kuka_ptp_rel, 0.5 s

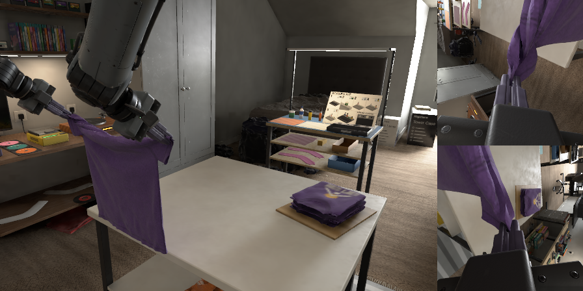R joints 71 67 -123 129 20 -60 -5, 449 -258 388, 76 0 -64, 64 0 76, 4. L joints 60 57 -113 128 27 -69 -13, 449 197 388, 77 0 -64, -64 0 -77, 3. Torso joints 734. Base. Camera -31 -773 577, 77 57 -29, 60 -80 1

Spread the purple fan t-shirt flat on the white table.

R: PTP_REL {A1 0.53, A2 0.62, A3 0.38, A4 0.85, A5 -1.33, A6 -0.34, A7 0.64}
R: GRIP(0.0)
L: PTP_REL {A1 -0.05, A2 0.67, A3 1.17, A4 0.80, A5 -1.87, A6 -0.39, A7 0.87}
L: GRIP(0.0)
SET_torso({t1 -31.4})
